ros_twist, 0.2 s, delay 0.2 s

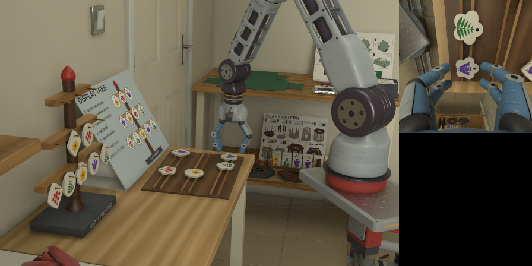R 483 -396 51, 0 -1 -100, 87 -49 1, 55, tips 19 -36 146, 18 36 146, -18 35 147, -18 -36 146. Base. Camera 1152 1109 614, -33 -89 -30, -94 34 2

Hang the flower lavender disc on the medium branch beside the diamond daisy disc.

twist: {linear: {x: 0.005, y: -0.004, z: -0.070}, angular: {x: 0.00, y: 0.00, z: 0.00}}
gripper: {position: 0.048}
thumb: {thumb_x: 0.000, thumb_y: 0.004, thumb_z: 0.000}
index: {index_x: 0.000, index_y: 0.007, index_z: 0.004}
middle: {middle_x: 0.000, middle_y: 0.011, middle_z: 0.004}
ring: {ring_x: 0.000, ring_y: -0.007, ring_z: 0.004}
cmd_vel: {linear: {x: 0.000, y: 0.000}, angular: {z: 0.00}}
